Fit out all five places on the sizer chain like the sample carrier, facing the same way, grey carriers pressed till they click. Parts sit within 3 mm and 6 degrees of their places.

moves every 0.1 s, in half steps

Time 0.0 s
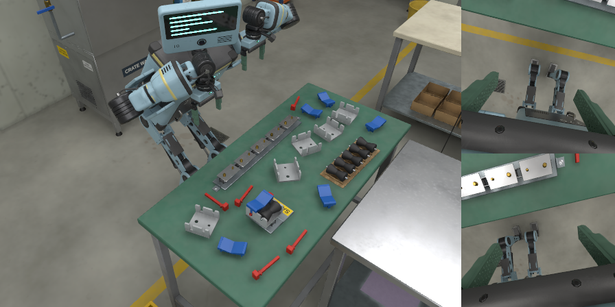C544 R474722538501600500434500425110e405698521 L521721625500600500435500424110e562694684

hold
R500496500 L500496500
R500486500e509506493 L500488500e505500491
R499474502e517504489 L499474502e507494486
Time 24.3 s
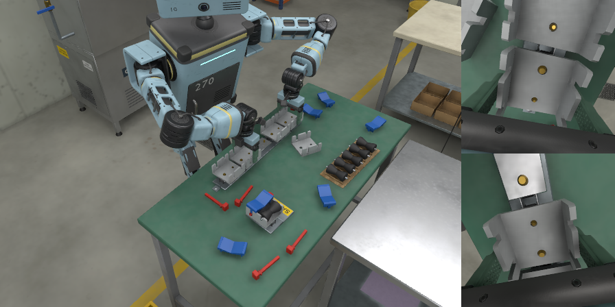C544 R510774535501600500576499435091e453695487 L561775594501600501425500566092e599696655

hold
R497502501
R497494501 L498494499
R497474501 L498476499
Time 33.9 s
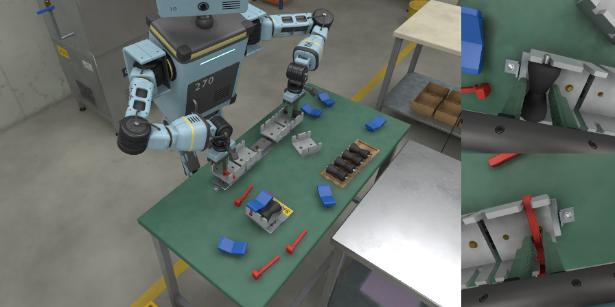C544 R487772512501600500434501425021e420695480 L565772599500600501434501425038e597695665

hold
R500500500
R498490499e500490500 L498488499
R498474499e498478499 L500472500
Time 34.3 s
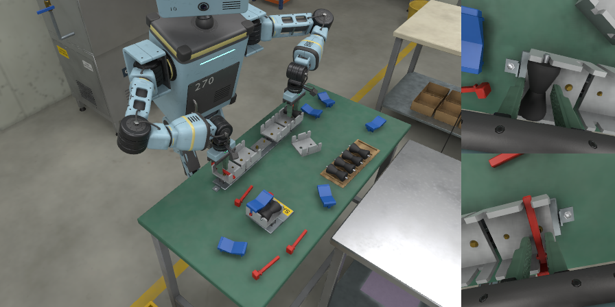C544 R487771512502600499434501425021e420694480 L565770599500600501434501425038e597695665

R503454499500496500500 L503454499
R506442496500490500500 L506440496
R512450490500476500511 L519446483500500500504
R521474482502454501500 L540470466e505480485
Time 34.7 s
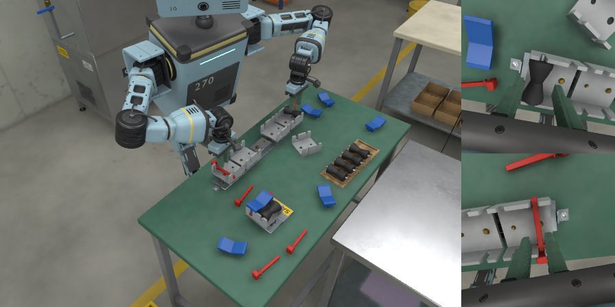C544 R489760511502600500445501417028e419688480 L568759596500600500434500425042e597691666

R532494476501434503500 L565492445e509486463
R539500469499418502500 L587500425500502500500e512490449
R544500467498410499500 L599500415500504500500e512494438
R545500465500408500500 L604500412e511496429
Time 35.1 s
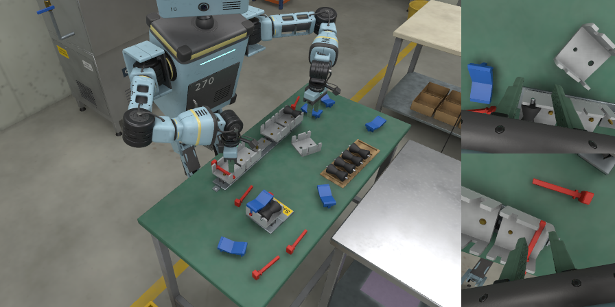C544 R498760505501600500502500400032e425687480 L587759581500600501433501426042e599688656

R543500465500408500500 L604502412500502500500e508498424
R542502466500408500500 L605506411e505502417
R541504468499412497500 L604510412499504497500e500506413
R538514471499420497500 L599524415e494514406
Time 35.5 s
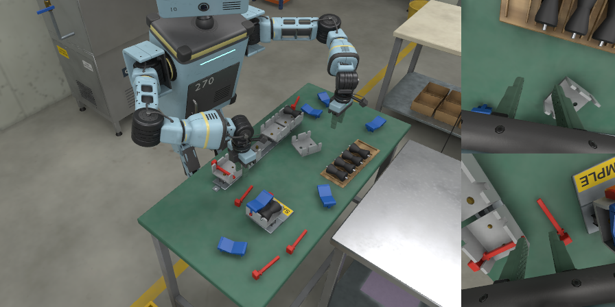C544 R506761497501600500563499422032e431688480 L609761562500600501432501427042e600689639

R530524477500434500500 L592534423e488524404
R521528484500454500500 L583536430499502497500e482528408
R512532490498472499500 L573538439e478532409
R507528494498486499500 L556532452e476528421
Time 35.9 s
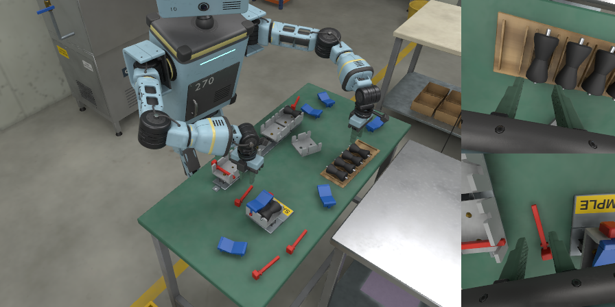C544 R511767494501600500583499445032e436691481 L626768548500600501431501428042e597694619

R503520499 L540524466500502500500
L523512483
R497504501 L508508496
L501500498499500497500
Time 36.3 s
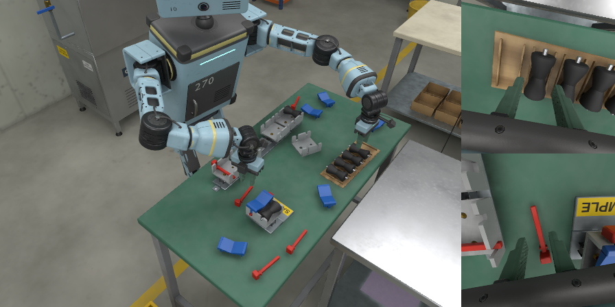C544 R511769494501600499584499445032e437692481 L630770545500600502430501428042e593698610

hold
hold
R500514500 L500512500
R502528501 L500522500
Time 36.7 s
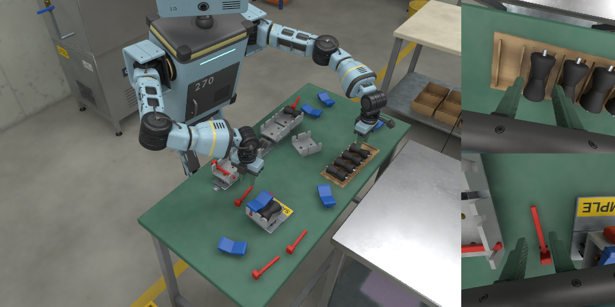C544 R511771494501600499584499445032e437693481 L630772545500600501430501428042e593698610

R502542501 L500532500
R503546499 L500534500501500498500
R500550500 L500536500
R500544500 L500532500
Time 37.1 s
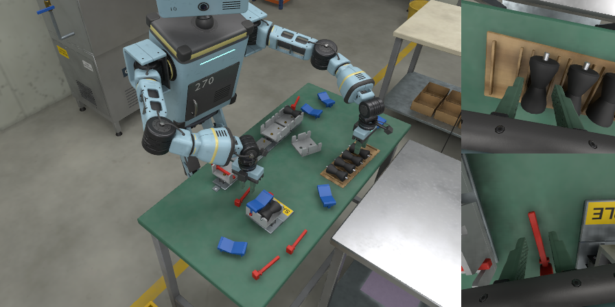C544 R511779494501600499584499445032e438698482 L630778545501600502430502428042e592702608

R500534500e508512503 L500524500
R500522500 L500516500
hold
hold
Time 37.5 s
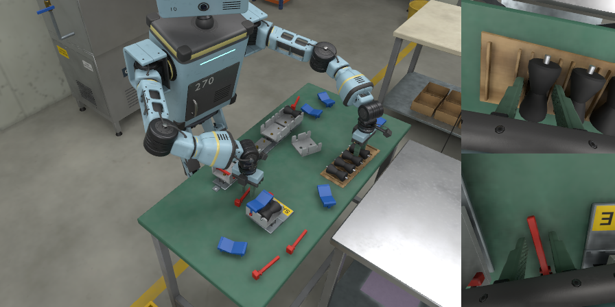C544 R511784494501600499584499445032e439700483 L630782545501600502430502429042e591704607

hold
hold
R500500500502500501468 L500500500500500500479
hold
hold
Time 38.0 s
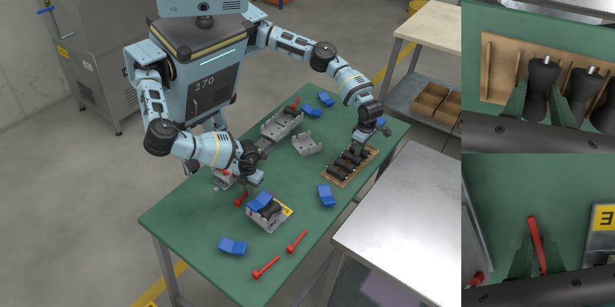C544 R511784494501600500584500445010e439700483 L630782545501600502430502429028e591704607

hold
R500498500 L500498500
R499482502500504500500 L500482500500500500493
R500460506500510500500 L499458502500500500504
